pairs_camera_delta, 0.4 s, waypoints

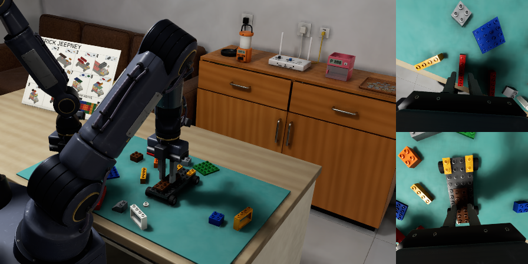R -89 129 1226, -4 90 43, 87 25 -43, 25. L -364 117 1242, -4 90 43, 98 12 -17, 28. Base. Camera 719, 5 -90 -43

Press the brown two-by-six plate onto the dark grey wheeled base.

R: position x=+0 y=+0 z=+0 rotation rx=+0.0 ry=+0.2 rz=+0.1 grip=-25 | L: position x=-2 y=+0 z=+0 rotation rx=+0.0 ry=-0.2 rz=+0.0 | base forward=+0 left=+0 turn_left=+0.0
